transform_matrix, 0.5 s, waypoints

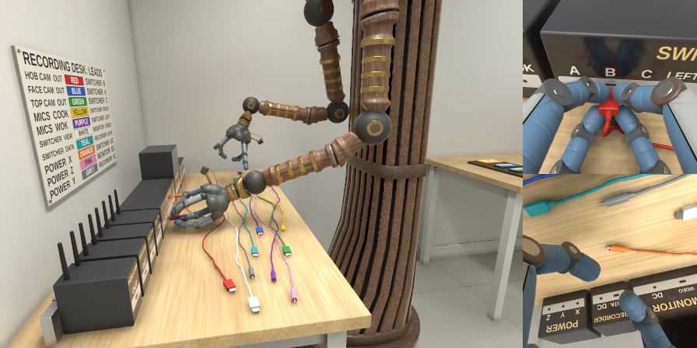R 498 -332 129, 43 1 -91, 78 50 37, 34, tips 0 -27 163, 144 0 159, 0 27 163, -144 0 159. L 697 160 50, 94 3 -33, 27 -68 68, 19, tips 0 18 179, 16 2 179, 0 -20 180, -20 1 179. Base. Camera 556 1164 436, -14 -96 -25, -99 15 -3
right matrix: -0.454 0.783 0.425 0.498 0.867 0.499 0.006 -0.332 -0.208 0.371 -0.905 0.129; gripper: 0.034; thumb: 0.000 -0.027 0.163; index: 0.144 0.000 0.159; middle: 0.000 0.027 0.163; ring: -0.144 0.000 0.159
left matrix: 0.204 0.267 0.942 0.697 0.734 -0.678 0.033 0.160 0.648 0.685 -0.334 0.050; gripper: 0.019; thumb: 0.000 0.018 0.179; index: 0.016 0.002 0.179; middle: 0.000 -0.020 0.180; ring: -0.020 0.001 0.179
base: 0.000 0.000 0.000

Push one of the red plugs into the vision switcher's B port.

right matrix: -0.454 0.783 0.426 0.498 0.866 0.499 0.006 -0.332 -0.208 0.371 -0.905 0.130; index: 0.146 0.000 0.157; middle: 0.000 0.026 0.162; ring: -0.146 0.000 0.158
left matrix: 0.217 0.255 0.942 0.699 0.713 -0.700 0.026 0.161 0.667 0.666 -0.334 0.050; gripper: 0.003; thumb: 0.000 0.014 0.176; index: 0.012 0.000 0.176; middle: 0.000 -0.013 0.177; ring: -0.015 0.000 0.177
